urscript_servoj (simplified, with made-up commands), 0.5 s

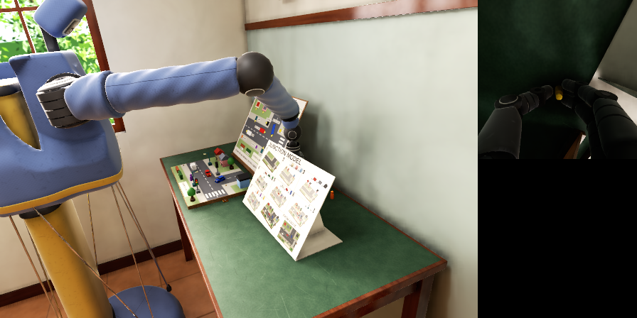R joints 97 30 -125 83 -59 9 -52, 864 -250 23, 0 0 -100, -96 -28 0, 14, tips 0 -19 176, 15 17 178, -15 17 178. Torso joints 769. Base. Camera 198 -1272 702, 34 85 -39, 91 -41 -10
servoj([1.6880, 0.5275, -2.1745, 1.4495, -1.0364, 0.1571, -0.9150])
rq_move(231)
set_thumb([0.000, -0.019, 0.176])
set_index([0.015, 0.017, 0.178])
set_middle([-0.015, 0.017, 0.178])
set_torso([0.769])
set_base([0.000, 0.000, 0.0000])

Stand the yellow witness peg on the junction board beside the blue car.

rq_move(255)
set_thumb([0.000, -0.013, 0.176])
set_index([0.015, 0.011, 0.178])
set_middle([-0.015, 0.009, 0.178])
set_base([0.000, 0.000, -0.0003])
